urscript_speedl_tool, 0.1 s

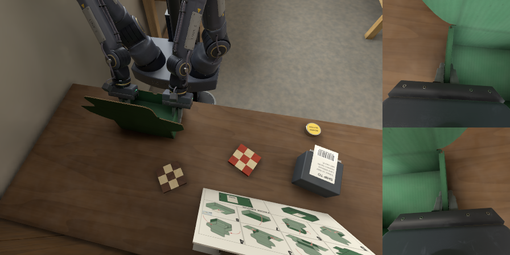R -307 681 434, -11 89 -45, -97 0 23, 9. L -83 675 381, -10 88 -46, -98 0 22, 9. Base. Camera 1548, -3 89 45, 100 4 0

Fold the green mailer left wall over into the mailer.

speedl(in_tool([0.000, 0.000, 0.000, 0.00, 0.00, 0.00]), a=5) # right
rq_move(255) # right
speedl(in_tool([0.004, 0.000, -0.006, 0.00, 0.00, 0.00]), a=5) # left
rq_move(255) # left
set_base([0.000, 0.000, 0.00])
